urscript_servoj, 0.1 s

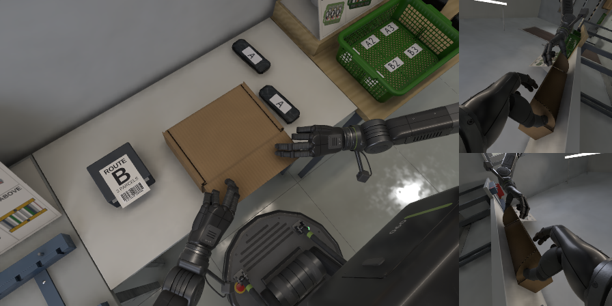R joints 11 64 -63 120 44 21 -33, 325 -103 71, 65 50 -57, 5 73 68, 68, tips 16 6 124, 24 89 125, 6 88 125, -10 40 66, -21 39 60. L joints 41 68 -96 118 57 31 -40, 329 115 72, 63 -52 -57, -2 73 -69, 68, tips 16 -6 125, 24 -88 125, 6 -89 125, -10 -40 66, -21 -39 60. Torso joints 309. Base. Camera 212 226 812, 24 -25 -94, -61 -79 5
servoj([0.1995, 1.1145, -1.0915, 2.0964, 0.7752, 0.3601, -0.5797]) # right
rq_move(75) # right
set_thumb([0.016, 0.006, 0.124]) # right
set_index([0.024, 0.089, 0.125]) # right
set_middle([0.006, 0.088, 0.125]) # right
set_ring([-0.010, 0.040, 0.066]) # right
set_little([-0.021, 0.039, 0.060]) # right
servoj([0.7100, 1.1845, -1.6677, 2.0645, 0.9966, 0.5472, -0.6894]) # left
rq_move(76) # left
set_thumb([0.016, -0.006, 0.125]) # left
set_index([0.024, -0.088, 0.125]) # left
set_middle([0.006, -0.089, 0.125]) # left
set_ring([-0.010, -0.040, 0.066]) # left
set_little([-0.021, -0.039, 0.060]) # left
set_torso([0.309])
set_base([0.000, 0.000, 0.0000])

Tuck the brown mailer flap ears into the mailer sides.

servoj([0.2056, 1.1107, -1.0965, 2.0888, 0.7703, 0.3631, -0.5730]) # right
rq_move(76) # right
set_thumb([0.017, 0.006, 0.124]) # right
set_index([0.024, 0.088, 0.125]) # right
servoj([0.7123, 1.1763, -1.6669, 2.0550, 0.9953, 0.5474, -0.6841]) # left
rq_move(77) # left
set_thumb([0.017, -0.006, 0.125]) # left
set_index([0.024, -0.089, 0.125]) # left
set_base([0.000, 0.000, -0.0002])
